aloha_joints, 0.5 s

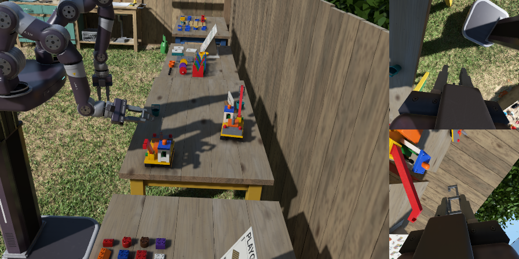R joints -9 12 93 66 0 -68 -131, 530 -114 1071, 97 16 -21, 5 67 74, 31. L joints 20 40 16 137 0 -13 -98, 269 267 982, -1 0 -100, -98 -22 1, 30. Torso joints 873. Base. Camera 731 -1386 1677, 1 89 -46, 100 1 4
[0.356, 0.701, 0.284, 2.396, -0.001, -0.235, -1.703, 0.32, -0.156, 0.201, 1.616, 1.158, -0.004, -1.195, -2.280, 0.33, 0.873, 0.000, 0.000, 0.000]

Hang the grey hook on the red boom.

[0.356, 0.732, 0.238, 2.426, 0.002, -0.251, -1.706, 0.32, 0.221, 0.618, 1.474, 0.956, -0.431, -1.630, -2.642, 0.00, 0.874, 0.000, 0.000, 0.000]
